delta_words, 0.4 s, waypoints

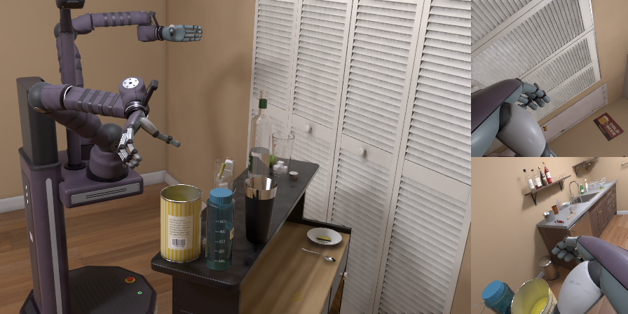R -179 479 1297, 69 56 -45, -54 -1 -84, 114, tips 15 -37 130, 21 122 133, 4 122 133, -12 123 128, -30 123 110. L -205 285 2323, 46 -10 -88, -89 4 -46, 114, tips 15 24 137, 21 -109 141, 4 -109 141, -13 -110 136, -28 -111 118. Camera 742, 2 35 94, 100 -5 0

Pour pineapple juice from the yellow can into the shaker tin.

done
